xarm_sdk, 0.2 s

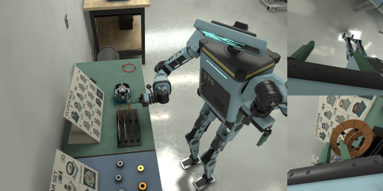R 545 -194 161, 94 -33 -11, -26 -44 -86, 25. L 275 408 446, 0 0 -100, 0 -100 0, 110. Base. Camera 879 732 1217, -29 -63 -71, -90 43 -1
right.set_servo_cartesian([545.5, -193.8, 161.0, -97.6, -29.7, -105.7])
right.set_gripper_position(190)
left.set_servo_cartesian([275.4, 408.1, 445.9, 180.0, 0.0, 0.1])
left.set_gripper_position(850)
base.move(0.0, 0.0, 0.0)

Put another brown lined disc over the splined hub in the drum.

right.set_servo_cartesian([546.1, -219.4, 163.0, -108.3, -28.5, -100.4])
right.set_gripper_position(100)
left.set_servo_cartesian([275.3, 407.8, 446.0, 180.0, 0.0, 0.1])
base.move(0.1, -0.3, 0.0)
